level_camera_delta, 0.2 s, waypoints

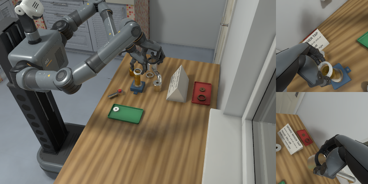R 44 715 951, 2 100 -9, 99 -1 13, 43, tips 17 15 124, 26 74 125, 6 74 125, -14 43 57. L -32 928 1144, -10 99 2, -95 -10 30, 45, tips 16 -11 124, 26 -72 125, 6 -72 125, -13 -42 57. Base. Camera 1077, -3 70 72, 100 4 0

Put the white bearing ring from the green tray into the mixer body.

R500499500500500500485t507552478i498472492m500472487r500500500 L499505499500500501486t501485499i499508499m500507498r500501500 B500500500
